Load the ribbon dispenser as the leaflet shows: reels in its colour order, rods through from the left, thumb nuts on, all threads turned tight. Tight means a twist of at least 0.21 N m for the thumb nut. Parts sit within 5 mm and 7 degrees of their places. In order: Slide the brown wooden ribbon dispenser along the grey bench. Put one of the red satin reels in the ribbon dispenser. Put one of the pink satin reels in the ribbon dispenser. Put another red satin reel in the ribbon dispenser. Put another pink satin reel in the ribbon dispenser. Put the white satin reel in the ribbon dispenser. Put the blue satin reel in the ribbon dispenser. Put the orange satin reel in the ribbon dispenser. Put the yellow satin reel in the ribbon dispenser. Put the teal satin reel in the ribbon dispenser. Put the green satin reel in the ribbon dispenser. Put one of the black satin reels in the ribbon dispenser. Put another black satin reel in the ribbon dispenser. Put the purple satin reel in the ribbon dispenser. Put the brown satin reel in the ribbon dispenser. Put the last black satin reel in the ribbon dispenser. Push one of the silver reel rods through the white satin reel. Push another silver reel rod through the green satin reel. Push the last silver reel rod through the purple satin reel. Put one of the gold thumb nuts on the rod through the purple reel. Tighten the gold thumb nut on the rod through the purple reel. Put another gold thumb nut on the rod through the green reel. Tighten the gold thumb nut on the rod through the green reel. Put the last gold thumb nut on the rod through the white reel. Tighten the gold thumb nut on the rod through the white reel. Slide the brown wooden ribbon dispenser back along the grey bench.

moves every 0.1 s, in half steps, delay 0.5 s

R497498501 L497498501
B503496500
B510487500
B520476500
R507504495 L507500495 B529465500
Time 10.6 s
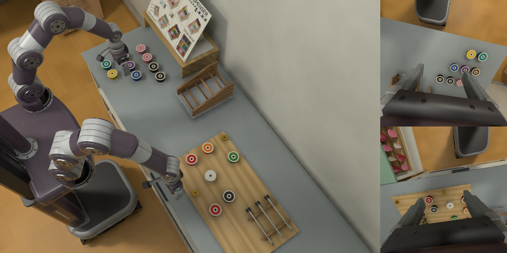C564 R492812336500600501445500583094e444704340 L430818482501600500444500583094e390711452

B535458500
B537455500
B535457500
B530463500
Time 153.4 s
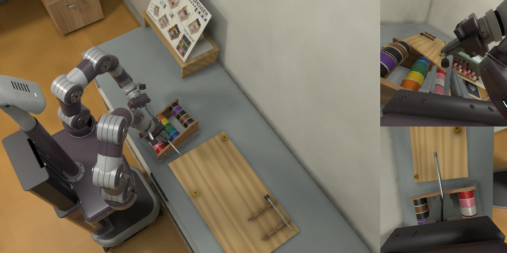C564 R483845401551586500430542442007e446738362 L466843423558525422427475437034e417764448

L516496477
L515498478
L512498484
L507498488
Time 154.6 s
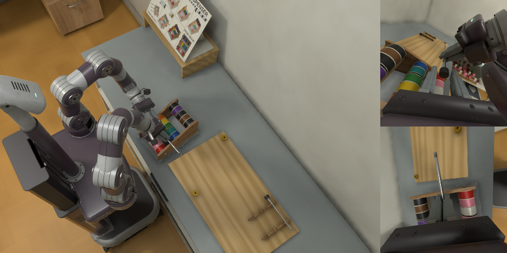C564 R483845401551586500430542442007e446738362 L472842416558526423427474436034e420763444

hold
R499498497500500500521
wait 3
R497492498
R490482497
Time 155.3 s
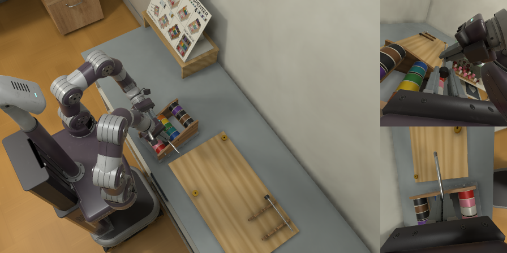C564 R483845401551586500430542442007e446738362 L472842416558526423427474437023e420763444

R491472483 L495498504
R500466463 L490500517497500501500
R521472439 L480504539496500502500
R543484417e503480442 L470508564495500504500
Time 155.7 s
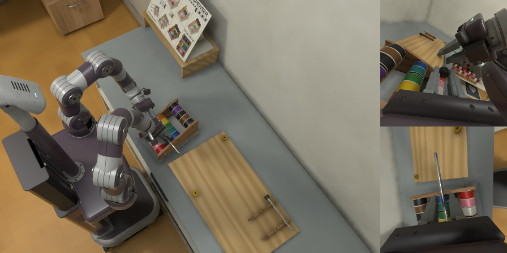C564 R483845401551586500430542442028e446738362 L472842416558526423427474436023e420763444

R565496403492506502500 L460510585493500508500
R580502405485514505500 L452514604492500509500
R595504411479524509510 L448516615492500509500
R608506417472532512500 L447516620491500511500
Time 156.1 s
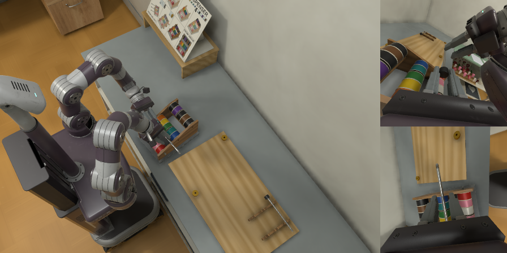C564 R483839396551586501430542442028e444735355 L470843419558525422427473437023e420764445

R616510423473532515500 L447516620491500511500
R618516427478528518500 L448516618491500511500
R620520428487524518500 L447518612492500509500
R619524430496518519500 L450522603493500508500
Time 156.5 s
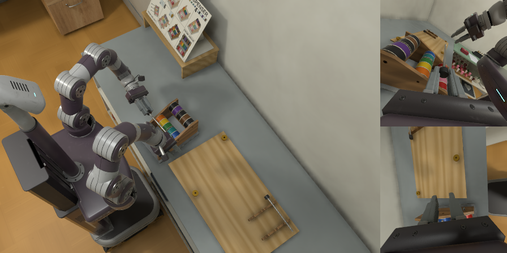C564 R498839377548588493425536444028e447732347 L460845438557525421429466438023e415768457

R617530433503510518500 L458532584493500508500
R616534435510504515500 L472544560
R616538438515500511500 L485552535498500503500
R617542436518494506500 L495554513
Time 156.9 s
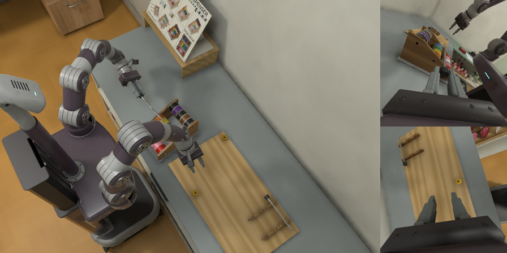C564 R522842363533590470412517456038e465736353 L449849463555523420432456441023e407777471

R620544435520490498500 L501548498
R620544435520488489500 L503534495
R624542433519488479500 L500520496
R624540433514488467500
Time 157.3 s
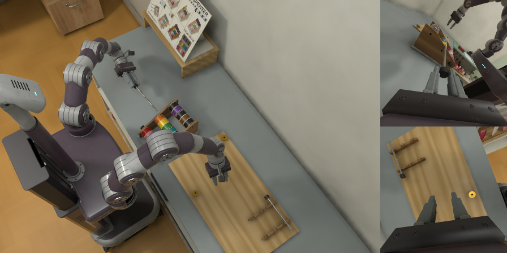C564 R547848351518594472407507463038e486745351 L440857480553522418434451443023e401791481

R622536432510488459500 L499500497
R618534434506488453500
R600528442504492456500
R572518456501496466500
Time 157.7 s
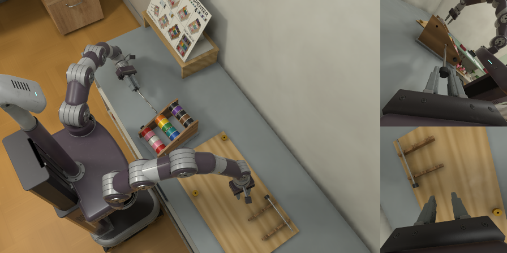C564 R572858339520597487410513458038e503759341 L440866480553522418434450443023e401801483

R543508474500498477500
R518502489
hold
hold
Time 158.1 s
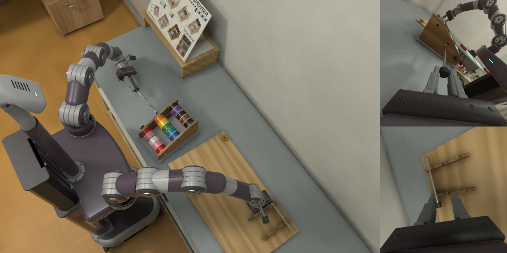C564 R598866326546589497421540453038e512773331 L440866480553523419434451443023e401802483

hold
hold
hold
R498500499
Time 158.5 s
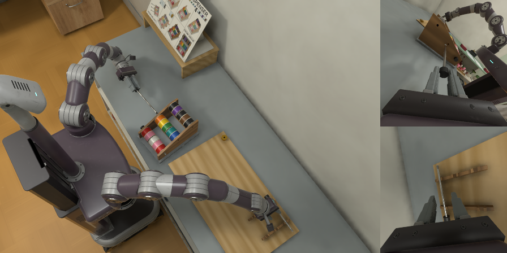C564 R606867322557582497427549453038e515781327 L440866480553523418434451443023e401802483

hold
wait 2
R506510506501500498481 L496496495
R516524512 L492494491498500499500
R524540518 L492494486
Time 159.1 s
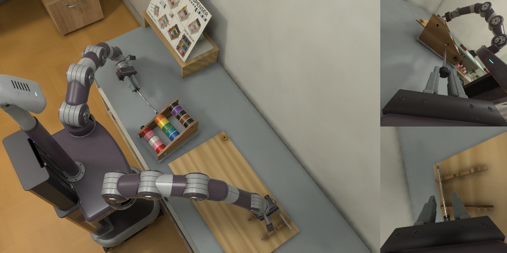C564 R606868322557582497427550453038e515781327 L440866480553523418434451443023e401802483

R529548521 L491494483497498498500
R528546519 L495494485
R522538515 L499496490
R513526510499500497500
R508518507
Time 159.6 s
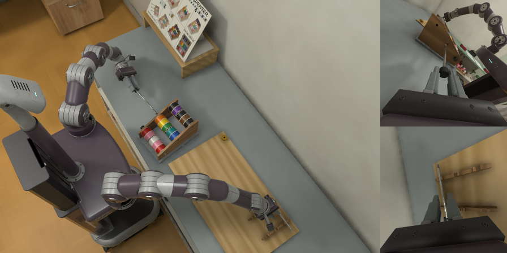C564 R607870323558581498428550453019e516784328 L440866479553522418434451443023e401801483

hold
hold
hold
R499500497500502500481
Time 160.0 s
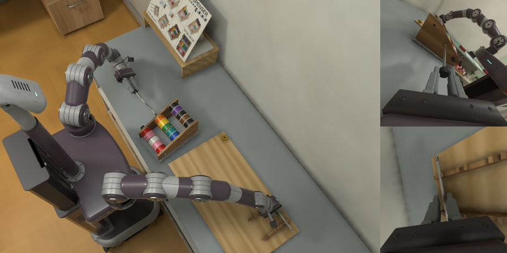C564 R613880327558582498427550453019e519798330 L439865477554521419434450443023e400800482

hold
hold
hold
hold
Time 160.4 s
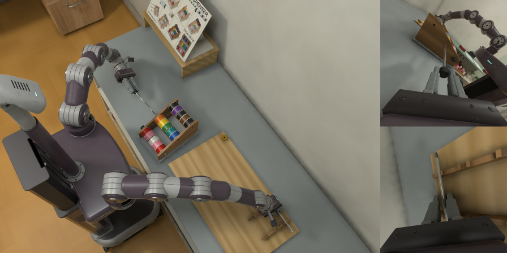C564 R614882328558581498428550453019e520801331 L439865476554521419434450443023e400800482

hold
L501498498501500498500
L503498495
L505498491
L507498488500502500500
L506496490
L504496493
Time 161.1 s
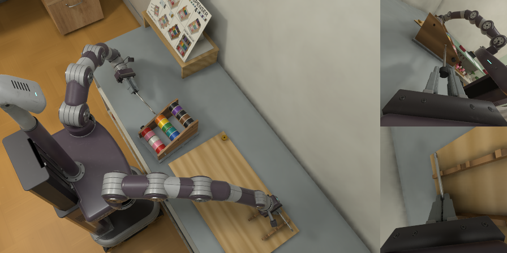C564 R614882328558581497427550453007e520801331 L439865476554521419434450443023e400800482

L500498496
hold
hold
hold
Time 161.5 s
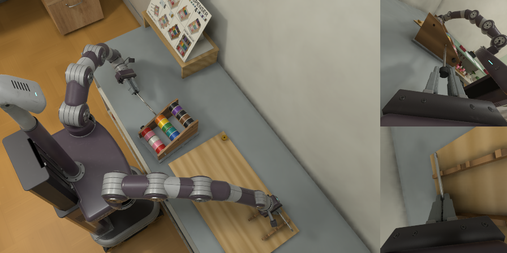C564 R614882328558581497427550453007e520801331 L441866475554521419434451443023e401799482

L500498496
L505498491
L508498486
L513498482
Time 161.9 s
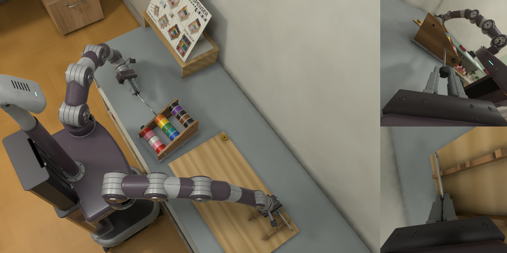C564 R614882328558581497427550453007e520801331 L441865474554521418434451443023e402798481

L517496475
L521498471
L522498469
L522498469500500500500
L517498475
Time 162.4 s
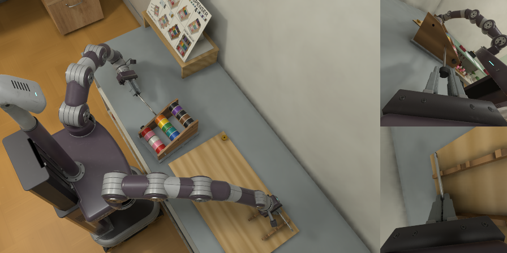C564 R614882328558581497427550453007e520801331 L442866473554521418434451443023e402798481

L511498481
L506498490
hold
hold
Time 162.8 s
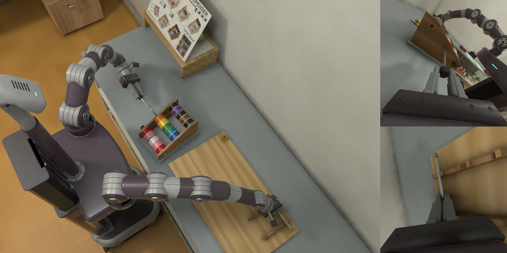C564 R614882328558581497427550453007e520801331 L447866467554521418434451444023e406796479

hold
L505498491
L513498482
L521498471
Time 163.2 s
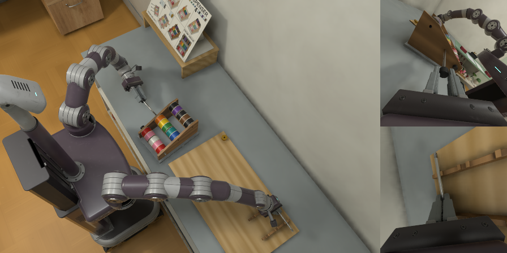C564 R614882328558581497427550453007e520801331 L450866463554521419434451443023e408794477

L527498465
L531496462
L531496462
L531498462
L531498462
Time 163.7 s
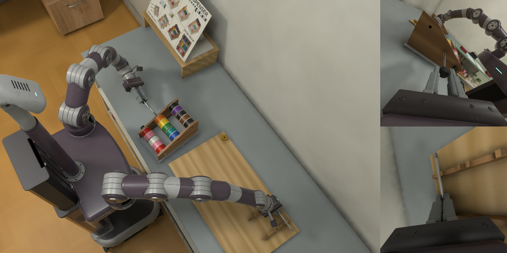C564 R614882328558581497427550453007e520801331 L452865462554522419434451443023e409794476

L526498467
L520498473500500500500
L515498481
L510498487
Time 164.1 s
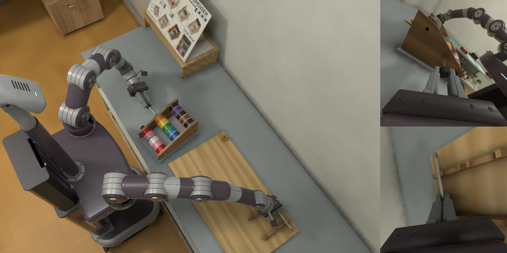C564 R614882328558581497427550453007e520801331 L459865454554522418434451443023e414792473

L507498492
L504498493
hold
hold
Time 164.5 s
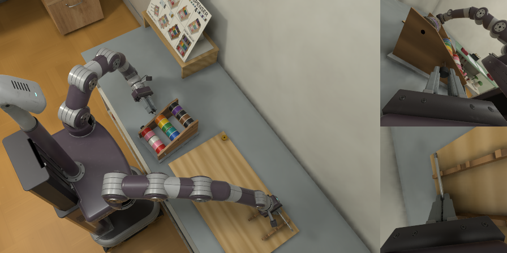C564 R614882328558581497427550453007e520801331 L465865447554522418434451443023e419791469

hold
R497488501 L502498497
R496476502 L506498494
R484460512498498503500 L509498489
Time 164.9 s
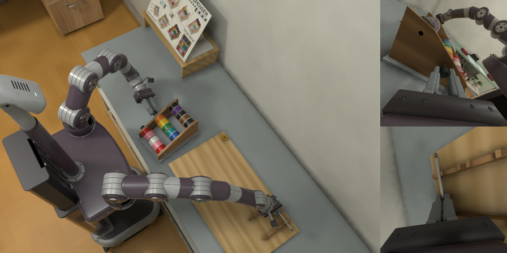C564 R614882328558581497427550453007e520802331 L467865445554522418434451444023e421790468

R465454524496498507500 L510498487
R436454544493498512500 L509498489
R411462562490496517500 L507498492500500500511
R394466573488496521500
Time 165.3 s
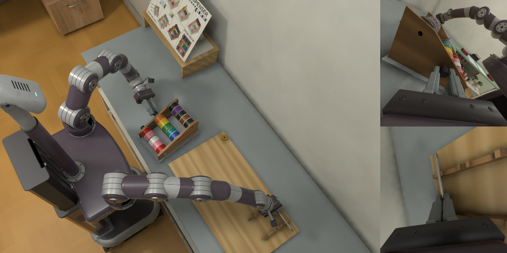C564 R614881328558581497427550453007e520801331 L467865445554522418434451444023e421790468

R387468576487496523500 L500496500
R384470577485498522500 L493490505
R382470577486498520500 L488480509501500498500
R381470575488498516500 L482464508502500497500
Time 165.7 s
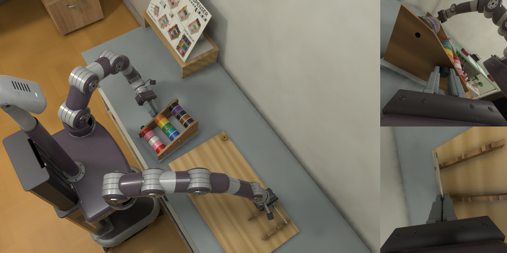C564 R605873335554584495426545450007e517787334 L469865442554522418434451444023e423790467

R379470571490498513500 L480450498504500493500
R378470568490500510500 L483442469509500489500
R378470568490500506500 L490438441513500485500
R379470566492500502500 L494440423518502480500
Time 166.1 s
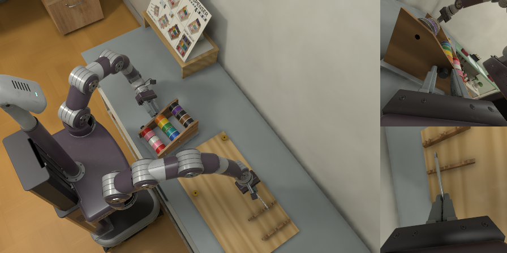C564 R581867350542590488422529445007e508769345 L469864443554522418434451443034e423789466

R379470562496500500500 L496444419516502479500
R379472562499500497500 L497456434512502484500
R379474562503500495500 L496472454509500489500
R378474564507498492500 L498486476
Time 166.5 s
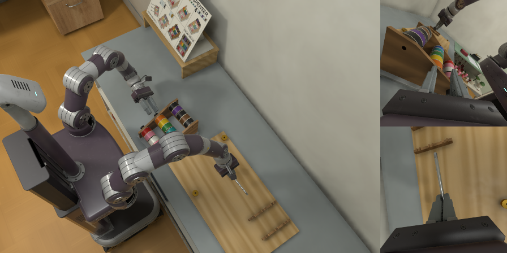C564 R556861364536591481421519442007e495757355 L466854439555523420431458441034e419780464

R378474564509498492500
R377474565513496489500
R380476565518492489500
R383478564521490491500
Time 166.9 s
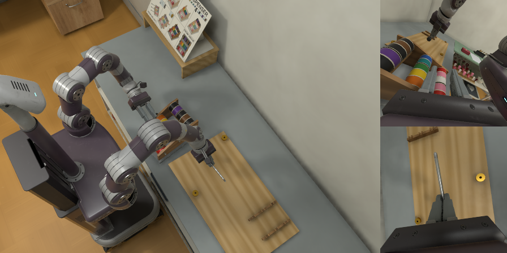C564 R531855377538590478421519441007e478749362 L466844425558525422427473437034e417766451

R393480558520492493500 L499498497
R417484544516494496500
R445490531511494497500
R472494516
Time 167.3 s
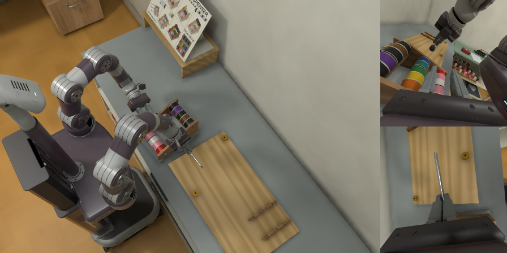C564 R505849389546588486425530441007e460743363 L466843423558525423427475437034e417764449

hold
R498498499502500501500
hold
hold
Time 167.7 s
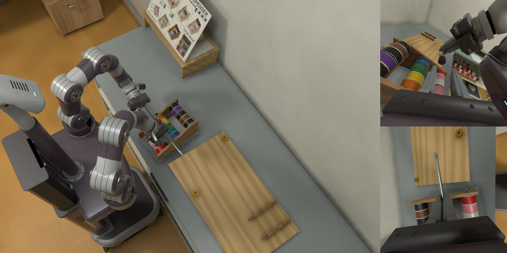C564 R486846399551586499430541442007e447740360 L466843423558525423427475437034e417764449

L503498495
L507498488
L514498480
L517498478
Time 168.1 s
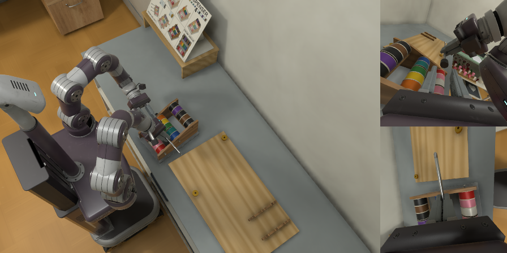C564 R484845401551586501431542441007e445740360 L466843423558525423427475437034e417764449

L517498478501498503500
L515498478
L511498481
L507498488
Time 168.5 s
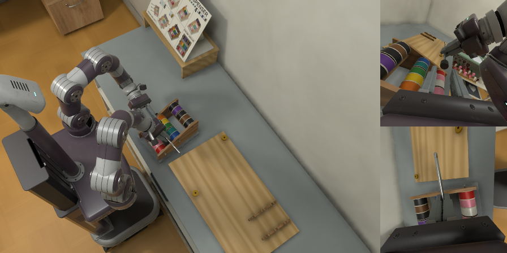C564 R483845401551586501431542441007e445740360 L467843422558525423427475437034e417764448

L504498493
hold
hold
L498500499500500500466
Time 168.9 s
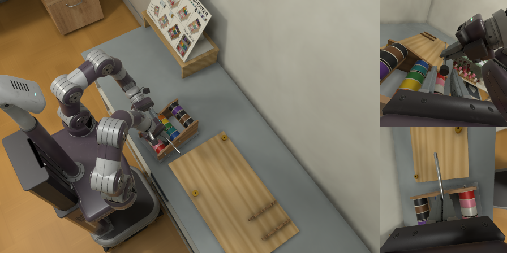C564 R484845401551586501431542441007e445740360 L471842417559526423427474436034e420764445

hold
hold
hold
hold
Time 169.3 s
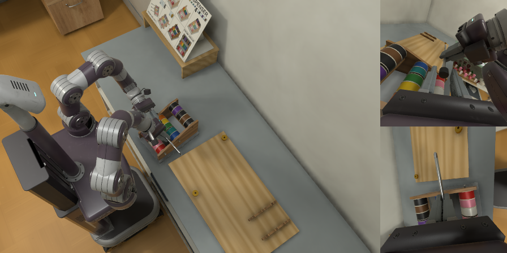C564 R484845401551586501431542441007e445740360 L472842416559526423428474436034e421763444

hold
R498498499500500500521
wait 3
R495492497
R490482494
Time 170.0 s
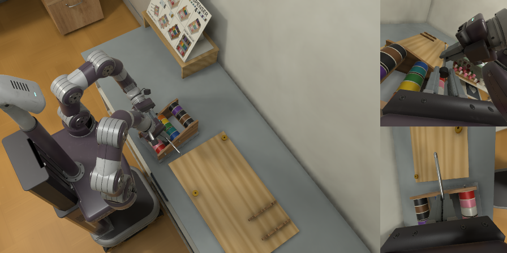C564 R484845401551586501431542442007e445740360 L472843416559525423428474436023e421764444

R492472482e493478475 L497498505e498500499
R504468461 L496498519501500498500
R523474435 L492498542
R543488414497502501500 L488498565501500498500
R554506411488510505500 L484496588502500497500
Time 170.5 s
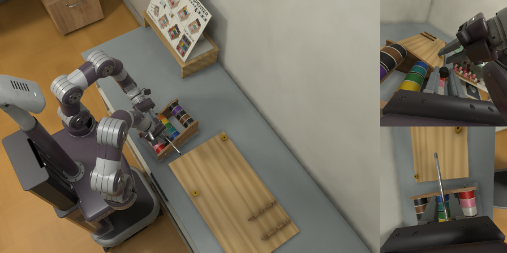C564 R483845401551586501431542442028e445740359 L472843416559526423428474436023e421764444

R557522424474524513500 L482498607502500497500
R555538440468538523518 L481498621502500497500
R554552450469548538500 L481498625502500497500
R551562447485550547500 L480498622505500496500
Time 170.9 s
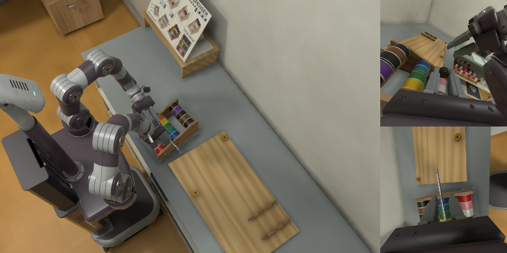C564 R484839393551586501431542442028e444735351 L471843421559526423427475436023e419764446

R550566437506546550500 L480498622
R547568426522534542500 L480498620502500497500
R544570419532520532500 L478496619503500495500
R540574419534506517500 L480500615
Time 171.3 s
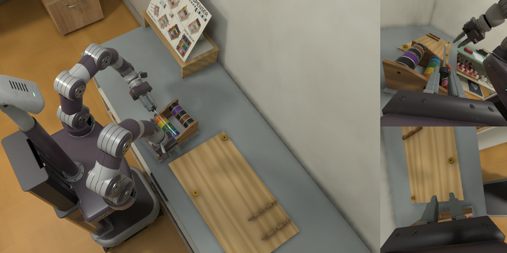C564 R496843378542589482419527448042e452736353 L467842442559525423427477436023e415768458

R536576421532492500500 L483508606504500498500
R526566434526486492500 L486520584
R516550452518486489500 L490536561502498497500
R510528471509490489500 L496546535
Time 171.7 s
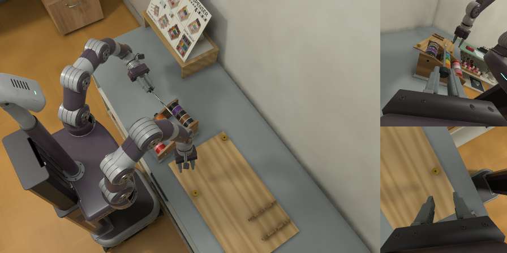C564 R507857366502597474403496475046e475743358 L462842469559526423426480436023e410776470

R504512486 L501552514
L502544501
R499500497 L502532497
L502518497
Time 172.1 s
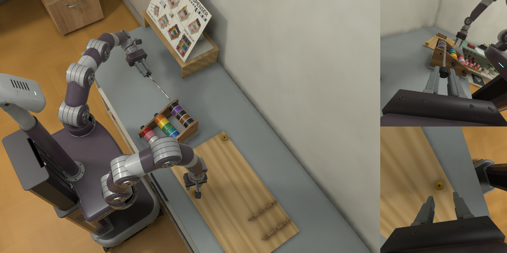C564 R515872351496600496404495472046e490751346 L457844491558527423425482437023e407790481

L500508496
hold
hold
hold
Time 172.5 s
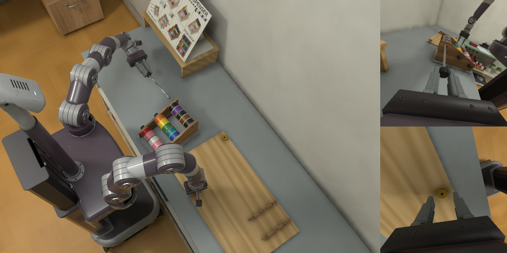C564 R517876348500600500405500468046e492753342 L457854495559526424425484436023e407802484

hold
hold
L499496497
hold
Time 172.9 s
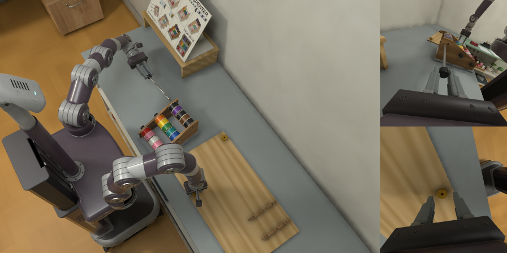C564 R517876348501600500405501468046e492753343 L457857495560526424425484436023e407804484

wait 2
R500506500500498500497 L497498494
R503514499 L494498487498500496500
R504524500 L492500482496500495500
R504530500 L493500480495500497500
R503530499 L497500482
R501524498 L500498488
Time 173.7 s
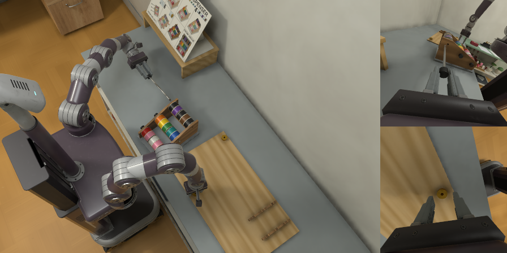C564 R517876348501600500405500468046e492753343 L457857495559526424425484436023e407804484

R498518499 L501498494
R498512499
hold
hold
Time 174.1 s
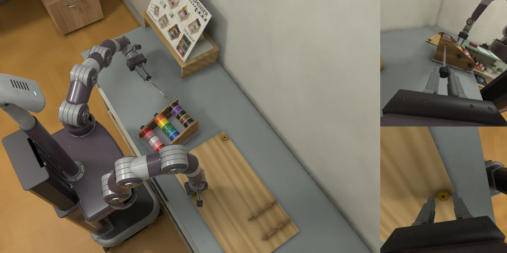C564 R517880348500600500405500467043e495757343 L456857492560523424425484436023e407803483

R498498499502500501460
R498500499502500501460
R499500497500500500461
hold
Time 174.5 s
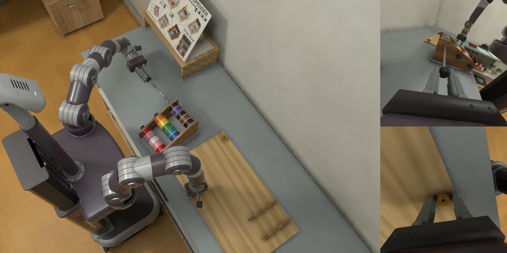C564 R518885348500600500405500467043e498760344 L456858491560523423425484436023e407802483

hold
hold
L500496496
L503496495
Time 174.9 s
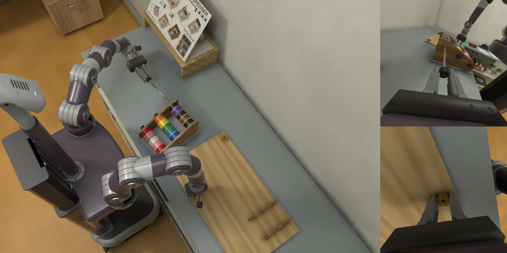C564 R517885348500600500405500467029e498760344 L456858491560523423425484436023e407802483

L505496491
L507498488
L507498488
L505498491
